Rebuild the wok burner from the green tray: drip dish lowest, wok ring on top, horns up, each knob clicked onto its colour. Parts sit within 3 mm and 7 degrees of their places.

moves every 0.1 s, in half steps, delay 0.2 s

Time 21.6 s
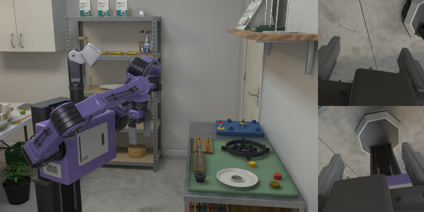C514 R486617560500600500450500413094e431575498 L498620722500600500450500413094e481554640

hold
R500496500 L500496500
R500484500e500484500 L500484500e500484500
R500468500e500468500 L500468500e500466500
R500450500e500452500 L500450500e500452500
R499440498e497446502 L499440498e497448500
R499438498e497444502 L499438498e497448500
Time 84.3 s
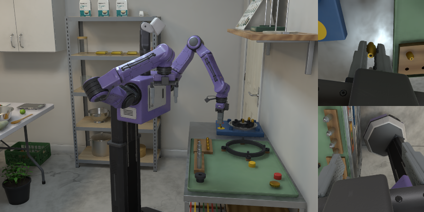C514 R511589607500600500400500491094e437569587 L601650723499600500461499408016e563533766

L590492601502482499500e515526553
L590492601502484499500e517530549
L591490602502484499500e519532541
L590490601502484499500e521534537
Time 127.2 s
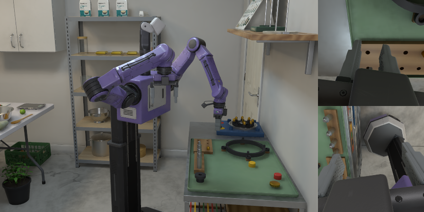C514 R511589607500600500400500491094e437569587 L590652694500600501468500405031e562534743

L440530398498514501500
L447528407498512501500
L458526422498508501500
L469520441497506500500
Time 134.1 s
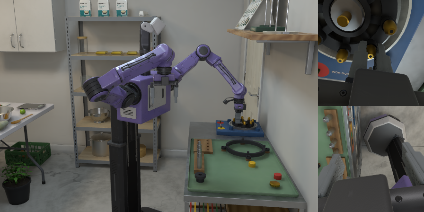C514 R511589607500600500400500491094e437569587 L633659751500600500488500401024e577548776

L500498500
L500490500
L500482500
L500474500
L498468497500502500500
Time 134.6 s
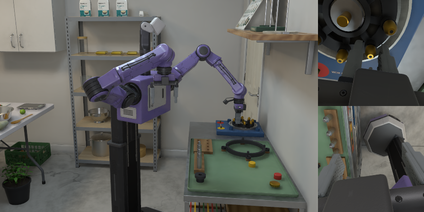C514 R511589607500600500400500491094e437569587 L634659751500600500488500401027e577548776

L493466480499504498500
L487466458499508498539
L480472426500514497500e489480474
L473476402499518496500
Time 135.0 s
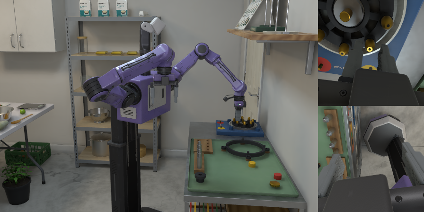C514 R511589607500600500400500491094e437569587 L633654750500600499487500401027e574545776

L468484385499522496500
L467490379498524494500
L466494378498526494500
L466496378498526494500
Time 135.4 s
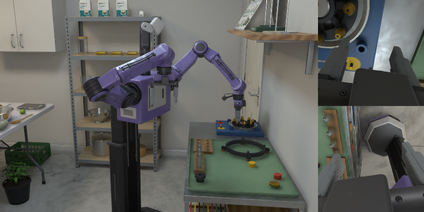C514 R511589607500600500400500491094e437569587 L629649734503600499477500403066e572541770

L466496378495528493500e501500443
L466498378495530493500e503504444
L466500378495530493500e501508443
L467502376495532493500
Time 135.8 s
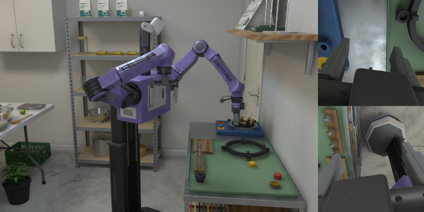C514 R511589607500600500400500491094e437569587 L623648712507600498462500408066e572540757

L467504376495532493500
L467506376493532493500
L466508378493532493500
L466510378493532493500
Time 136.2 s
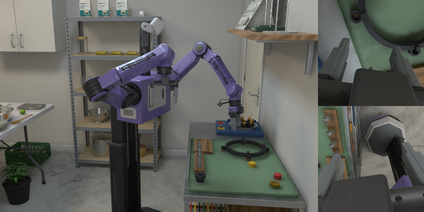C514 R511589607500600500400500491094e437569587 L616649690510599494444500417066e572542746

L466512378494530495500
L467514376494530495500e503540434
L467516376494530495500
L467520376492528496500
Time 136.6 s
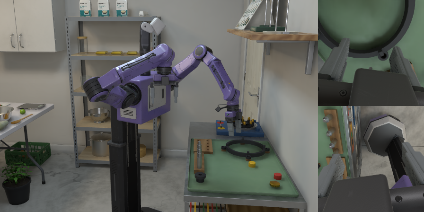C514 R511589607500600500400500491094e437569587 L610650668512599488429500429066e572546733

L466522378492528496500
L467524379492526496500
L469524383494524495500
L471524389495520496500
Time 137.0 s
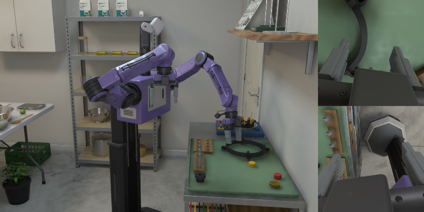C514 R511589607500600500400500491094e437569587 L604654645512598483418500443066e571555721

L474522404495516496500
L479520422496514498500
L485514444496510498500
L493508466
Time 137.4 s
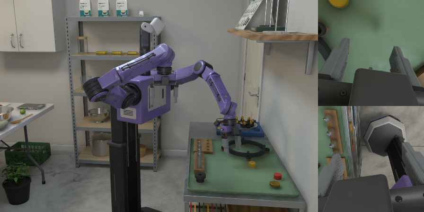C514 R511589607500600500400500491094e437569587 L597658625511597479411500455066e568567708

L497504482
hold
hold
hold
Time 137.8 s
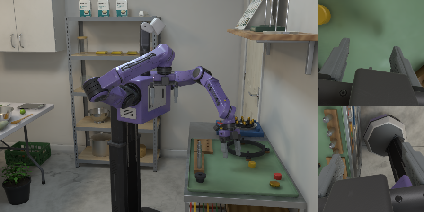C514 R511589607500600500400500491094e437569587 L595660617511597477409500459066e566574704

B500500499
B500500491
B500500475
R497500500 B500500458
L495498496 B500500444
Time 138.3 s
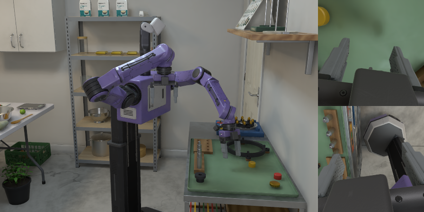C514 R510589607500600500400500492094e436569587 L595661616511597476409500459066e566574703

R493500497 B500500436
B500500432
B500500434
L501500502 B500500440
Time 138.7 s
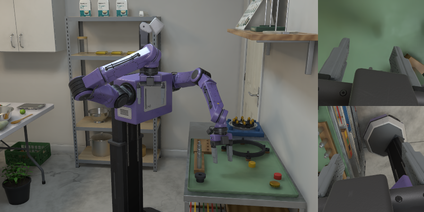C514 R493589602500600500400500507094e417569595 L578660598507597475403500474066e563574689

B500500452
B500500467
L504500502 B500500484
R506500501
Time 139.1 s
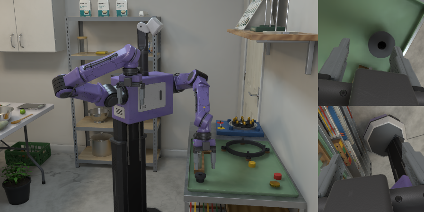C514 R472589601500600500403500525094e396569607 L555660582502597474400500492066e556574673

L507500503
hold
hold
hold
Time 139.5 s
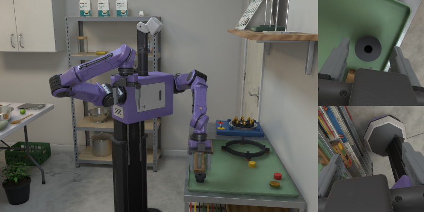C514 R469589601500600500404500528094e393569610 L551661580502597474400500495066e555574671

hold
hold
L501520502
L501538502
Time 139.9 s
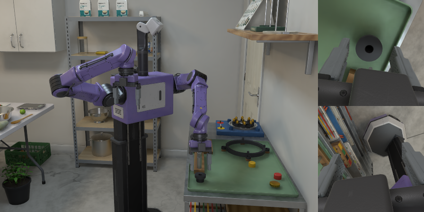C514 R469589601500600500404500528094e394569610 L552661580502597474400500494066e556574671

L501542502
L500530500
L501522502
L501518502
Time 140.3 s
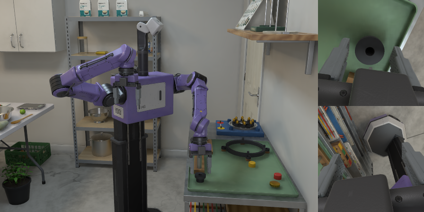C514 R469589601500600500404500528094e394569610 L552665580501597474400500495066e555577670

L501512502
L500506500
hold
hold
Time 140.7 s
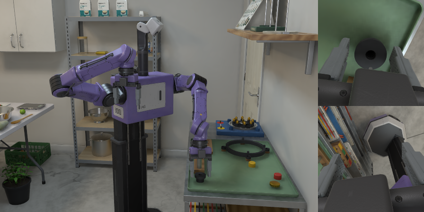C514 R469589601500600500404500528094e394569610 L552669580502597474400500495066e555579670

L500500500500500500460
L500500500500500500460
L500500500500500500460
L500500500500500500490
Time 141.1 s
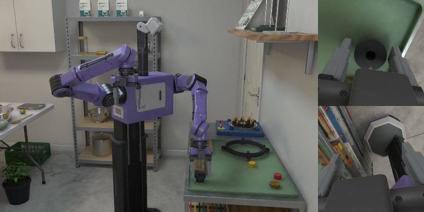C514 R469589601500600500404500528094e394569610 L552669580502597474400500495048e555579670

L500500500500500500490
L500500500500500500490
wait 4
L500486500
L501470502500498500500
L507446510500494500500
L511426522500488500500
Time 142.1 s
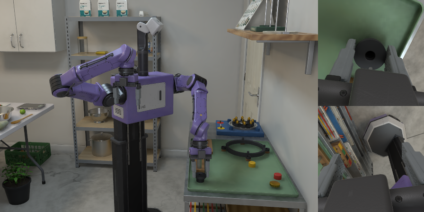C514 R469589601500600500404500528094e394569610 L552669580501597474400500495049e555579670

L519404538500480500500
L526392550500474500500
L535392564500470500500
L541408576500466500500e510400566
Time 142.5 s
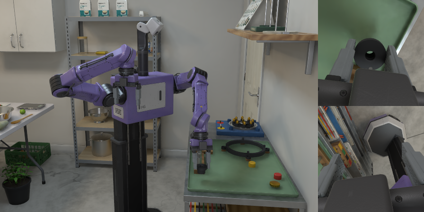C514 R469589601500600500404500528094e394569610 L554657583503597474401500488049e556568673

L552440595500462500500
L558470611501462502500
L564492619503460500500
L564500623503458500500
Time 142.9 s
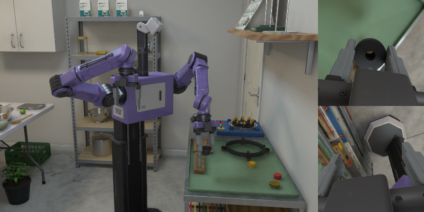C514 R469589601500600500404500528094e394569610 L561641596508596474405500468049e558549685

L564502623502458499500
L564502623502456499500
L563502622500456500500
L564502619500454500500e492464555
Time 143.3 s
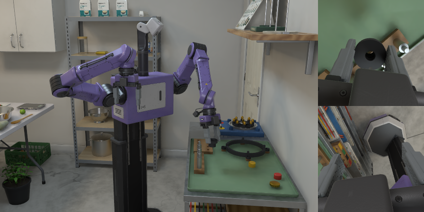C514 R469589601500600500404500528094e394569610 L572641617514596478416500446049e557538697

L563502617500454500500
L562502616503456500500
L559502615503456500500
L559502615502456499500
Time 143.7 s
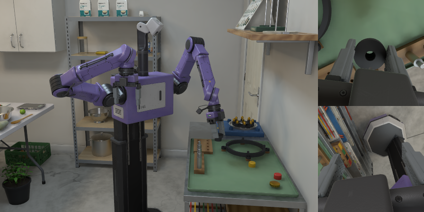C514 R469589601500600500404500528094e394569610 L584641638520596482434499425049e555531707

L558500614502454499500
L558500614500454500500
L558502614500454500500
L559502615500456500500
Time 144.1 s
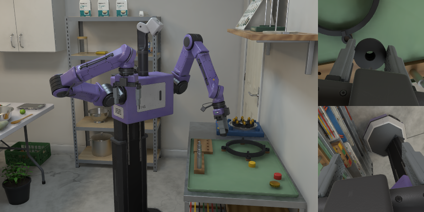C514 R469589601500600500404500528094e394569610 L594642659523597488457500410049e553527714

L559502615502456499500e506492530
L557502616502456499500e508494529
L558502618502454499500e511498526
L558502618502454499500
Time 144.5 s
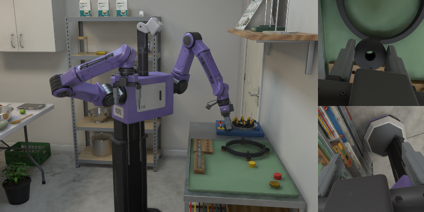C514 R469589601500600500404500528094e394569610 L605642679525597495483499401049e553525721

L559500620502456499500
L561500621502456499500
L562500623502456499500
L563502624502456499500
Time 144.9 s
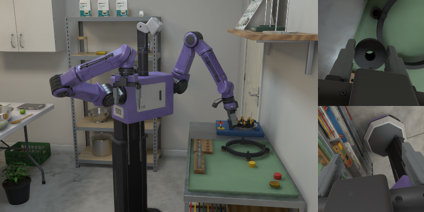C514 R469589601500600500404500528094e394569610 L615643699526597502511499401049e556524726

L563502624502458499500
L563502624502460499500
L563500624502464499500
L560500624503464500500
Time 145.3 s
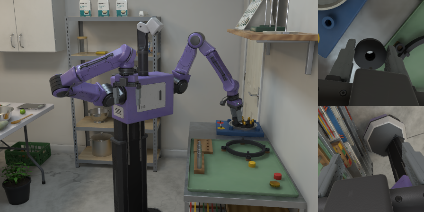C514 R469589601500600500404500528094e394569610 L626643721524597509537499407049e561526731

L559502622503466500500e545522522
L557504616502470499500e546526517
L552506603502476499500
L542508585502480499500
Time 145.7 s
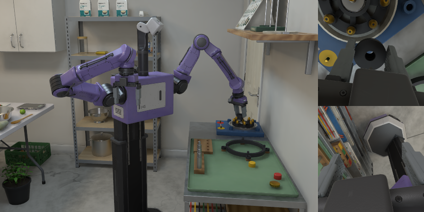C514 R469589601500600500404500528094e394569610 L637644743521597514557500418049e569529737

L529506563502486499500
L519504541502492499500
L509500520
hold
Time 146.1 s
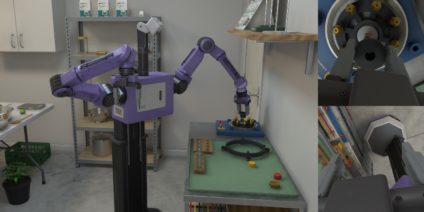C514 R469589601500600500404500528094e394569610 L645646758519597517567500426049e576533741

hold
hold
hold
L500510500
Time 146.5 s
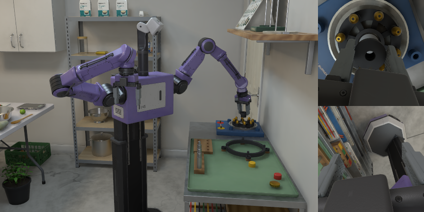C514 R469589601500600500404500528094e394569610 L646646761519597518568500427049e577534742

L500522500
L499526498
L499522498
L497520500
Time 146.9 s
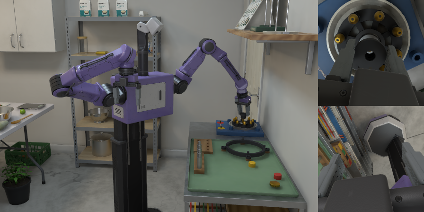C514 R469589601500600500404500528094e394569610 L647649761519597518568500427049e578535741

L497520500
L498520501
L500518500
L500514500
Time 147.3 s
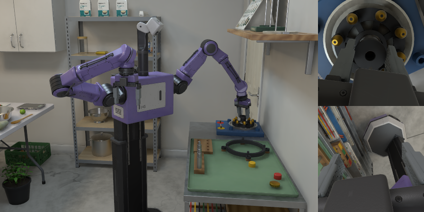C514 R469589601500600500404500528094e394569610 L646653761519597518568500427049e581537741

L499510498
hold
L500500500
hold
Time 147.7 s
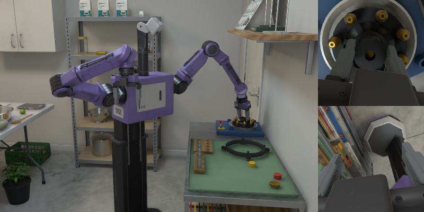C514 R469589601500600500404500528094e394569610 L646656761519597518568500427049e583538741

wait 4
L498498501
hold
hold
hold
L498500501500500500511
hold
hold
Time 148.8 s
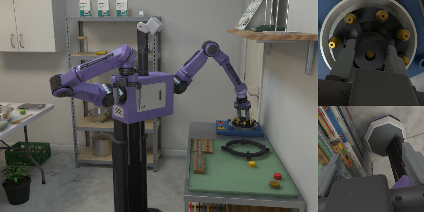C514 R469589601500600500404500528094e394569610 L646656761519597518568500427049e583539741

hold
L500498500
L500490500
L500482500
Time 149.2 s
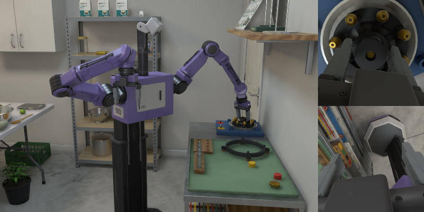C514 R469589601500600500404500528094e394569610 L646656761519597518568500427060e583539741

L500474500
L500470490500502500500
L505468472502506499500
L510472444502514499500
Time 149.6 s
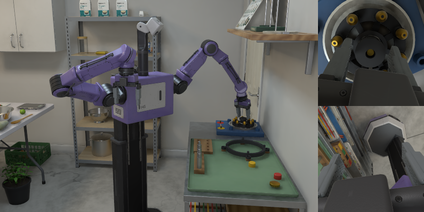C514 R469589601500600500404500528094e394569610 L646654761519597518568500427060e582537741

L515476416502520496500
L517482395502526496500
L519490381504532495500
L520496376504536495500
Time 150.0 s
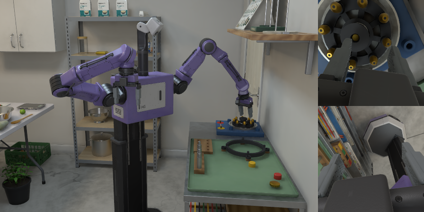C514 R469589601500600500404500528094e394569610 L648648751522596517561500421060e578535737

L520500376503538493500e498506455
L520502376503538493500e501508460
L523504376501540492500
L523510376501540492500
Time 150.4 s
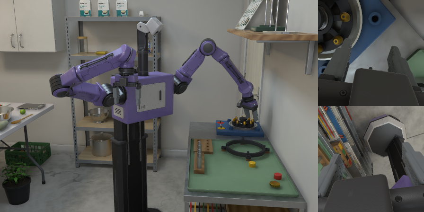C514 R469589601500600500404500528094e394569610 L652647728529595514543500409060e577535727

L520514376501540492500
L520518376500538493500
L520522376500538493500
L521526380500536493500
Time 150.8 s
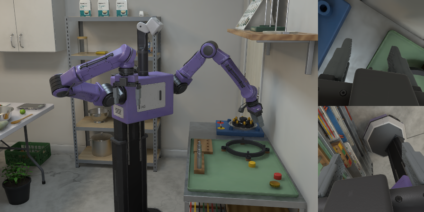C514 R469589601500600500404500528094e394569610 L656649706536593507519500402060e578538719

L519528384500532493500
L515528396498526494500
L512526413498520497500
L511520436498516497500
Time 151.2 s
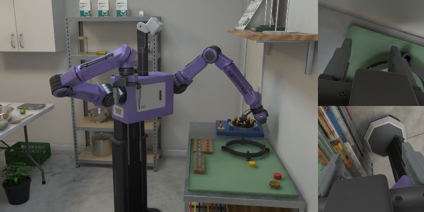C514 R469589601500600500404500528094e394569610 L659654684540591500498500400060e581544710

L509514457
L506508477499506498500
hold
L500500497
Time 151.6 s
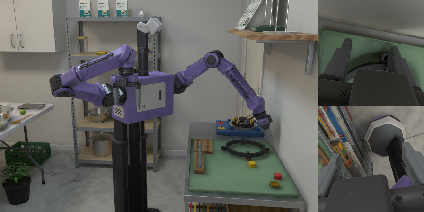C514 R469589601500600500404500528094e394569610 L661658673542591495489500401060e583550705

hold
hold
B500500497
B500500487
B500500471
